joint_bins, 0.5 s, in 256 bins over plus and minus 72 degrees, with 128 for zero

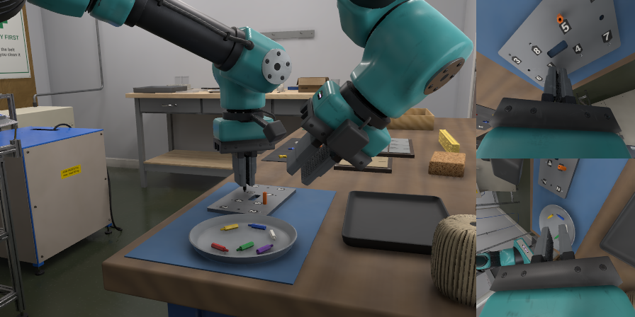R joints -7 51 71 26 65 138, 707 -92 95, -13 67 -73, 57 -55 -61, 14. L joints -15 66 56 -21 65 -100, 803 76 33, 0 0 -100, -82 58 0, 5. Camera 249 -349 224, 77 60 -22, 62 -79 -2

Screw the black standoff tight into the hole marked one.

128 128 128 128 128 128 37 128 128 128 128 128 31 11
